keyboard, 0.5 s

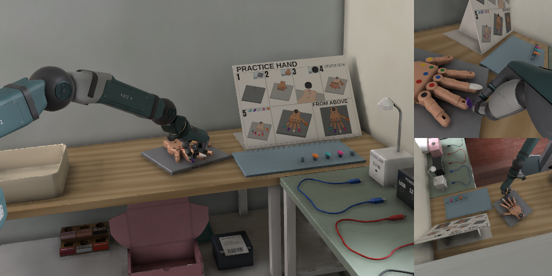R -77 548 1444, -17 90 39, 94 3 34, 0, tips 15 39 124, 17 51 125, 7 43 71. Base. Camera 591, -2 32 95, 100 6 0

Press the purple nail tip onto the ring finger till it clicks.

> a2 f2 w4
